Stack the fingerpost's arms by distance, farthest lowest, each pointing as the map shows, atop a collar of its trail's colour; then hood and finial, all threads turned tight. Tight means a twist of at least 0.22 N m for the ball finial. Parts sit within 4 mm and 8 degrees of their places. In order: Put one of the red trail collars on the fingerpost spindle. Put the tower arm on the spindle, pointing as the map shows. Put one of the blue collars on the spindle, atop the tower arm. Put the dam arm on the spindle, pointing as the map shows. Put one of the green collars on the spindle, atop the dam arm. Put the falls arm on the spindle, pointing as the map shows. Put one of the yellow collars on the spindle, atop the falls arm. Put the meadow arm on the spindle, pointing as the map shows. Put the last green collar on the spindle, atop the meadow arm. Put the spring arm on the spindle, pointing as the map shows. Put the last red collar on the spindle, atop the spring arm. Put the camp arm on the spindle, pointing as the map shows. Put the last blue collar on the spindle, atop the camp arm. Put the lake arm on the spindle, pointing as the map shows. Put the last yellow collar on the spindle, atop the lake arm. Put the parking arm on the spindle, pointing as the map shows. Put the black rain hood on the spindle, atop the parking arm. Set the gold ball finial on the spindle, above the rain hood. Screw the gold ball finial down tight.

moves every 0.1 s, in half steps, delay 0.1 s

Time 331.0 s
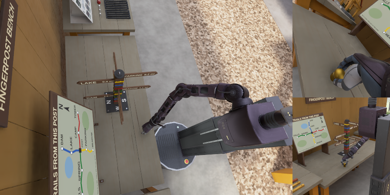C566 R564818304500600500425500434026t513520604i520558605m505558605r492534548l482534543e606722353

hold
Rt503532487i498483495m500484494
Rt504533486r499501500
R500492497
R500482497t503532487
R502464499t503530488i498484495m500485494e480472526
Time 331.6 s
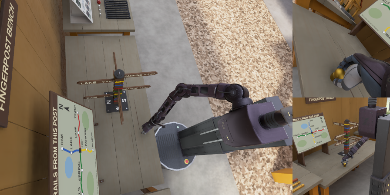C566 R564817304500600500425500434025t513521604i520558605m505558605r491536547l482535543e606722353

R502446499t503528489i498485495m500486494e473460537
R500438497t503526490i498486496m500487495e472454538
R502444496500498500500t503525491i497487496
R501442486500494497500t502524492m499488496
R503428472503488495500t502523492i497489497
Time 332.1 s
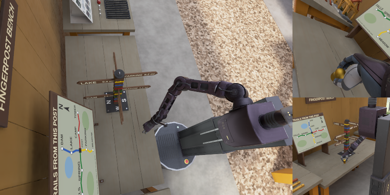C566 R564805304499600500425500433024t513522604i521557605m506558605r491536547l482535543e600713361

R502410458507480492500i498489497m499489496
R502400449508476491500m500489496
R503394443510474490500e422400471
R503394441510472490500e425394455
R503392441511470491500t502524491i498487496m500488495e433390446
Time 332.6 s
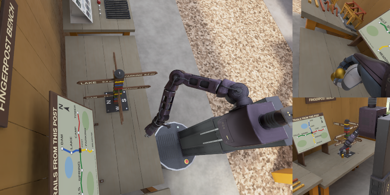C566 R565783294505600506438508422024t513522604i520558605m505558605r491536547l482535543e586694360

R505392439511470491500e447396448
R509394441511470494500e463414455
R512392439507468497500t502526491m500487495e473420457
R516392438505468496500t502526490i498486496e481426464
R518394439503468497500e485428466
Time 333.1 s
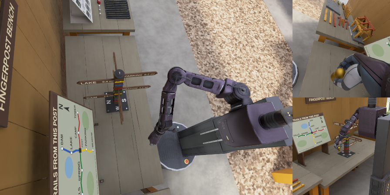C566 R566757280508598516461518410024t513522604i520557605m504558605r491536547l482535543e574670348

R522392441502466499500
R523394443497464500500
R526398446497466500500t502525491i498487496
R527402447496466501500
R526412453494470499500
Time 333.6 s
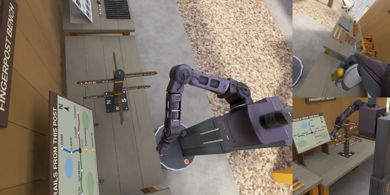C566 R571730266503598518489519402023t513522604i520557605m504558605r491536547l482535543e572652340

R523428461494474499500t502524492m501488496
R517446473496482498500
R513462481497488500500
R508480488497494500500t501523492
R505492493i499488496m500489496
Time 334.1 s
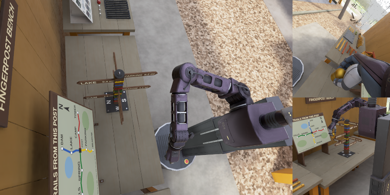C566 R576713257500599515509515402024t513521604i519557605m505558605r491536547l482535543e572645336

R503496497500498500500t501522492
hold
hold
Rt503524491m500488495
hold
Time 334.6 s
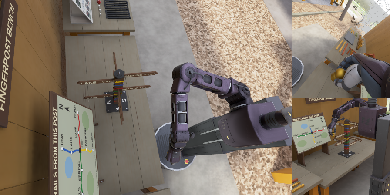C566 R576712257500599514511514402024t512521604i520557605m505558605r491536547l482535543e572645336

R503500497t503526491i498487496m500487495
Re502494496
R503500497t503526490
Rt503525491
hold
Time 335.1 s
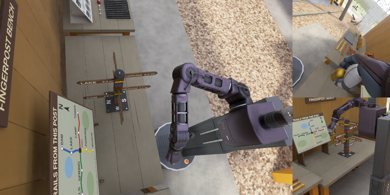C566 R576713257500599515511514402023t512522604i521557605m505558605r491536547l482535543e572644336

R504498499
Rt503523492i497488496m500488496
B505497497
B513491491
Rt503524492 B523485484
B532479478
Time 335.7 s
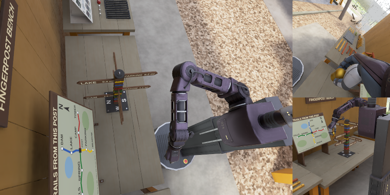C566 R573712259500599515510515402024t513522604i520557605m505558605r491536547l482535543e571644338

Rt503525491i498486496 B540473473
B546468468
B551465464
B554463462
B556461461
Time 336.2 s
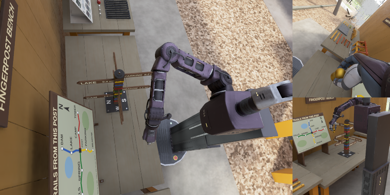C566 R544713283502599514499514401024t513522604i520558605m505558605r491536547l482535543e553644359

B557461460
B556462461
Rt502524492i498487496 B551465464
B547467466
B541472471
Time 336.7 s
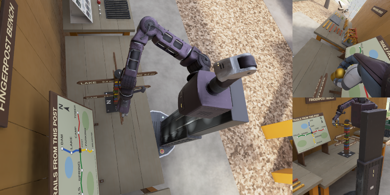C566 R512713316504599514485514402024t513522604i520558605m505558605r491536547l482535543e532644390

B534477476
B526483482
B517489488
B508495495
hold
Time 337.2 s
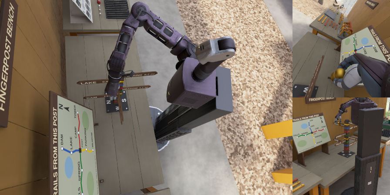C566 R499713335505599513478514404024t513521604i519558605m505558605r491536547l482535543e522644409

hold
hold
hold
hold
hold
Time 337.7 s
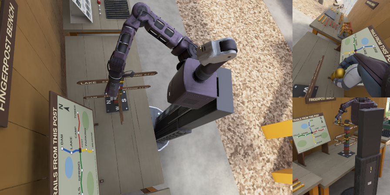C566 R499713334505599514478514404024t513522604i519558605m505558605r491536547l482535543e522644410

R502498496
Rt502523492i499488496
hold
hold
R504490502500498500500
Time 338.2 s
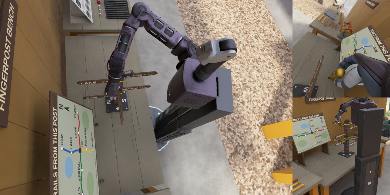C566 R499713334505599514478514404024t513521604i520557605m506558605r491536547l482535543e522644410

R506478508498494501500t502525491i498487496
R508462516496488501500
R511446527493482501500
R514434543491476502500
R515428557488472502500
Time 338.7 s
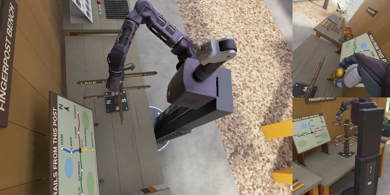C566 R500704339503599510487510401024t513522604i521557605m506558605r491536547l482535543e525644416

R514436568488470502500t503524491
R512452575490470500500e545514556
R508474571493474501500e539516545
R505488560496478501500e531518534
R504498546497484500500e520516522
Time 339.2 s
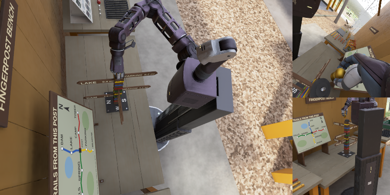C566 R503692357500600501512501401024t513522604i521557605m506558605r491536547l482535543e536647431

R501498533499490498500e515510516
R502498522499494498500e510506510
R502496512500496500500
hold
R503498497
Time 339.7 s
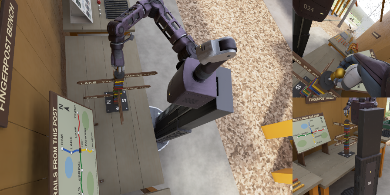C566 R503692364500600500520500402024t513522604i521557605m506558605r491536547l482535543e540650435

hold
hold
hold
R503498500495500504500t503523492i497487496
R504500502491500505500
R504508502489500506500
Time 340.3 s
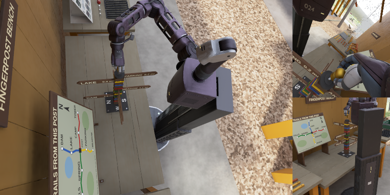C566 R503692364499600498519498402024t513522604i520557605m506558605r491536547l482535543e541650435

R504516502489500506500
R503518500493500503500
R502516499
R502512496t503524491m499488495
R502506496
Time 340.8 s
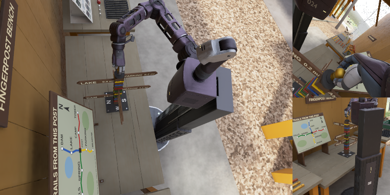C566 R503696365496600491520492402024t514522604i520557605m506558605r491536547l482535543e543654438

hold
Rt502526490m500488495
Rt502527489i498485495m500487495
hold
Rt501527489
R502500496
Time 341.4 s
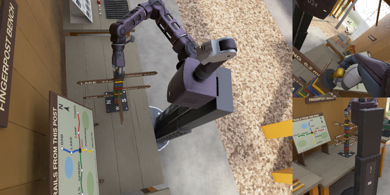C566 R503697365496600492520493402023t514522604i520557605m504558605r491536547l482535543e543655438

R502504496
R502504496504500499500
R499502493513500494500t501526490
R498500491516512492500
R499500493511532494500e506478501
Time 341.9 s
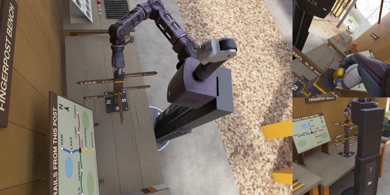C566 R503698364499600497519498402023t513522604i520558605m504558605r491536547l482535543e542654437

R500498497503560497500
R500498497500586500500i498486496m500488496
R500498497500598500500
R500498497498598501500e532458510
R500498497500596500500t502525491
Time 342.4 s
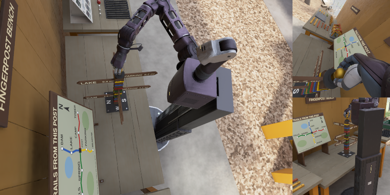C566 R503698364500600501456501410023t513522604i520557605m505558605r491536547l482535543e547648440

R500498497500598500500e494482492
R499498498500606500500t502523492i498487496m501488496
R499498498500610500500m501489496
R500496497500614500500t502522493i498488496e438442427
R500496497500612500500m500490496e441402399
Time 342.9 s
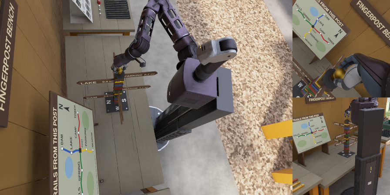C566 R503698364501600500402501479024t513521604i520557605m506558605r491536547l482535543e544642436

R500498497500612500500t502521493e452380371
R502496499500614500500e467382352
R503496500501614502500t502523492e486392344
R503496500501614502500t503527490i498487496m499488496e497418350
R503496500501612502500t503528489i498486495e502448369
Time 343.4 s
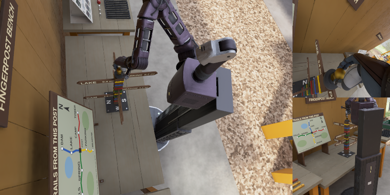C566 R503698364500600500429500571024t512521604i520557605m506558605r491536547l482535543e533615403

R503496500500612500500e500472392
R503496500500610500500t503523492i498489496m500490496e494492420
R503496500500590500500t501509498i499496499m500496499
R504496499500564500500t500499500i500501500m500501500
R504496499500518500500t500497500i500503500m500503500e501500494
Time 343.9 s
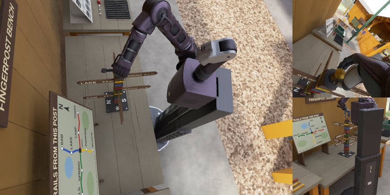C566 R503698364500600501512499599025t512520604i521557605m506558605r491536547l482535543e532609378

R504498499500470500500t500496500i500505500m500505500
R504498499500428500500t501493500i499509501m500508500r500499503l500499501
R503498497500402500500t501493500i499505501m500505500l500498504
R503498497499388498500t501496500m500502500r500499506l500499503e524484558
R503500497499384498500t500499500r500499504l501499505e516502590
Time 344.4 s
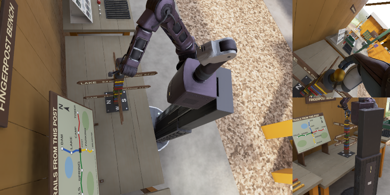C566 R503698364500600501466499594041t513512604i520565606m506566605r491535550l482534545e535607380

R502500499500384500500t500501500r500500503e515516611
R500500500498386501500i500501500r500500502l501499503e520530623
R500500497498388501500t500501500r500500502e522560647
R502498496498386501500l500500501e530596664
R500498500500386500500l500500501e544602650
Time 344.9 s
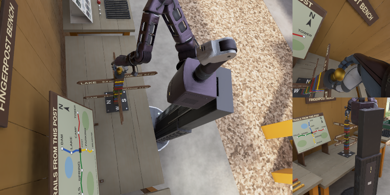C566 R503698364501600500402501520040t513513604i520565606m505565605r491534555l482533549e539612409

R498498501500388500500t500505500i500495500m500495500e552586615
R499498498498406501500e543564576
R499500496498432501500t500505500i500494500m500495500e528542544
R499500496500482500500t500504500i500495500m500495500
R499500496500528500500t500504500i500499500m500499500
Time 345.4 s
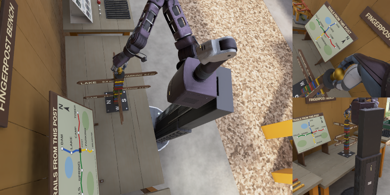C566 R503698364500600500417500445031t513517604i520561606m505561605r491534555l482533550e549631435

R502500496500572500500t500509498i499494498m500495498
R500498497500600500500t503527491i498486496m499487495r500500498l500501498e448472442
R500498497500614500500t505539481i498478492m499479491l501500498e440444407
R501496494501616502500t505537482m499480491r500500498e448412372
R502496496501616502500t505536483m499481492r500500498l501500498e468396346
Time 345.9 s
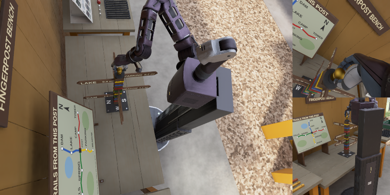C566 R503698364501600499401501515024t512522604i521558605m505558605r491534554l482533548e540626424

R500494497501614502500t506531487i496483495m499484494r500500498e485410345
R500494500503616500500t505524492i496487497m500488496r500500498l500500498e490442364
R500494500500616500500t505516495i497491498m501492497r500500498l500500498e490470387
R500494500500616500500t504511497i499493498m500494498r500500498e493484403
R500496500500614500500t503508498i499494498m500495498r500500498l500501498e491496419
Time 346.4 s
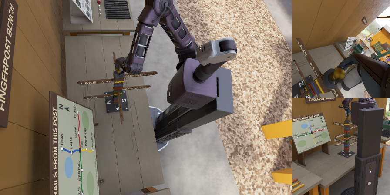C566 R503698364500600500461500592025t512520604i520558606m505558605r492534551l482533546e534609389

R500494497500594500500t502507499i499496499m500497499r500501498
R500494497500570500500t502506499i499497499m500498499
R502496499500540500500i499496499m500497499l500501500
Rt502511498i499493499m500494498
Rt503515496i499492498m500493497r500501499l500501500
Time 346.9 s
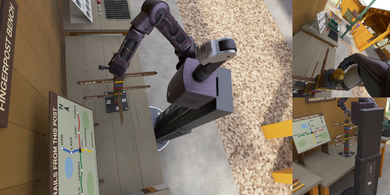C566 R503698364500600500524500597027t512519605i520558605m505558605r492535549l482534544e531610378

Rt503517496i499491498m500492497l500501499
Rt503514497i499492498m500493498
Rt502512497i499493498m500494498r500500499
Rt502509498i499495499m500496499
R502494499t501504499i499498499m500498499
R502494499501498502500t500499500i500501500m500501500r500500501
R500494497501480502500t500497500i500503500m500503500
R500496497500456500500t500496500i500505500m500505500
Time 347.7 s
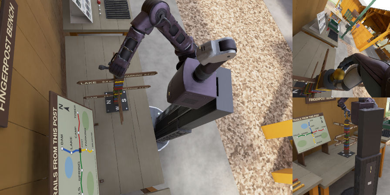C566 R503697364500600500522500598029t512518605i520559605m505559606r492536548l482535543e531610378

R502498499500426500500t500494500i500508500m500507500r500500502l501498502e522478511
R503500500500402500500t500496500i500505500m500505499r500500503l500499502
R504500499500388500500t500498500r500498505l500498504e526480548
R505500496499386498500e515504591
R502500499500386500500m500499500e512522614
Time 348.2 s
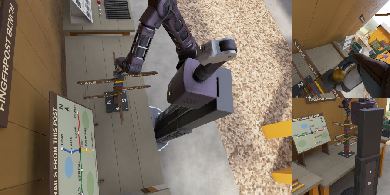C566 R503697364500600500447500585041t512513605i520566606m505566605r492534552l482533546e536605384

R500500500500386500500i500499500r500500502l500500501e518534624
R500500497500386500500r500500502l501500501e522562647
R500498497498386501500l501500501e532590660
R500500500498388501500l500500501e545594644
R500500500500388500500t500505500i500495500m500496500l500500502
